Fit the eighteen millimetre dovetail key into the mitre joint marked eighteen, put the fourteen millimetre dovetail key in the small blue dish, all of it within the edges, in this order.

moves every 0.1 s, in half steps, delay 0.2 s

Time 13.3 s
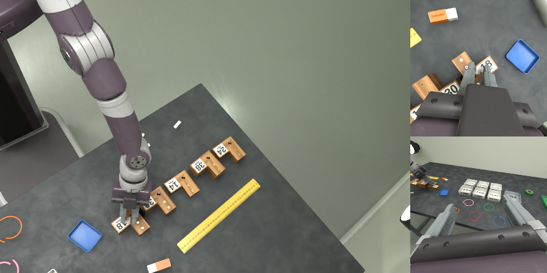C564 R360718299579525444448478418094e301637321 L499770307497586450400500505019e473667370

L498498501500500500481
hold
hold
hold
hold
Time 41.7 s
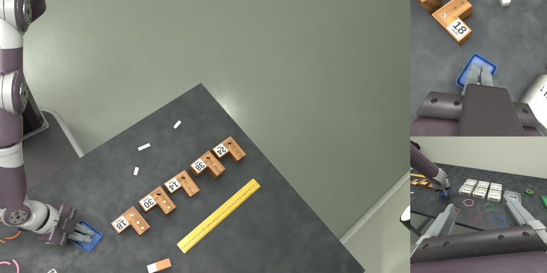C564 R360718299579525444448478418094e301637321 L473777296564576488481500402009e433682349

hold
L501498504500500500510
L501498504500500500509
hold
hold
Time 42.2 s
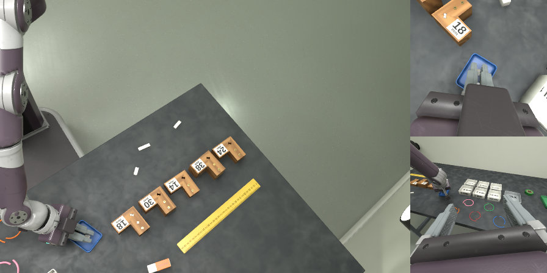C564 R360718299579525444448478418094e301637321 L473777296564576488481500402018e433682349

L501496502
L498480501
L494460502498500501507
L484440505500500503500
L472430510502500506540
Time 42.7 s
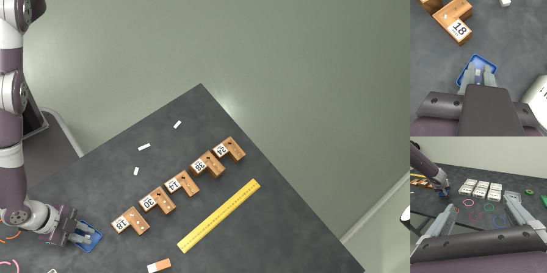C564 R360718299579525444448478418094e301637321 L473775296564576488481500402018e433677348

L460430511503500507534
L452436513503500507540
L452448513502498506500
L456460512501498504500
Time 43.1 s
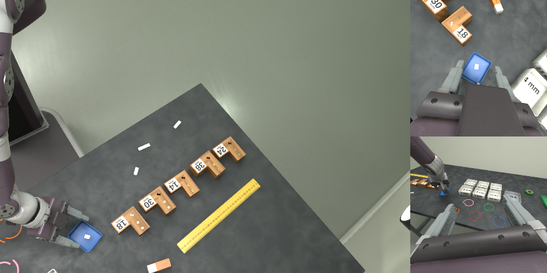C564 R360718299579525444448478418094e301637321 L465760297560579488480500402088e429659345

L472476510
L489490506
hold
hold
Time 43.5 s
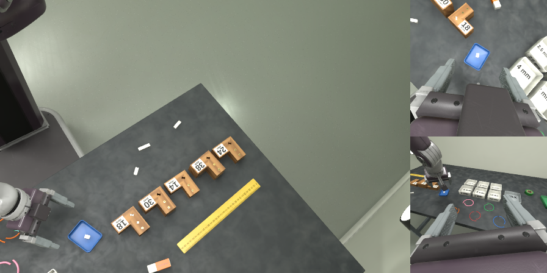C564 R360718299579525444448478418094e301637321 L459755299559580488481500402094e426652345

hold
hold
hold
hold
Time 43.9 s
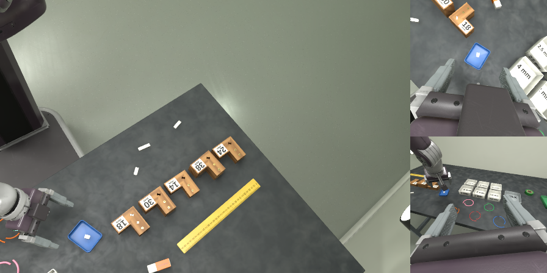C564 R360718299579525444448478418094e301637321 L459755299559580489481500402094e426652345

hold
hold
hold
hold
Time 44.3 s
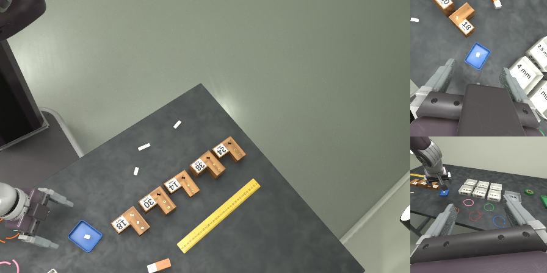C564 R360718299579525444448478418094e301637321 L459755299559580489481500402094e426652345

hold
hold
hold
hold
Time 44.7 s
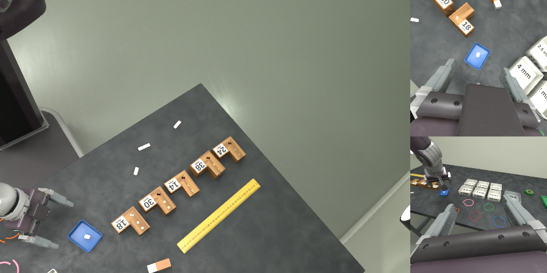C564 R360718299579525444448478418094e301637321 L459755299559580489481500402094e426652345

done
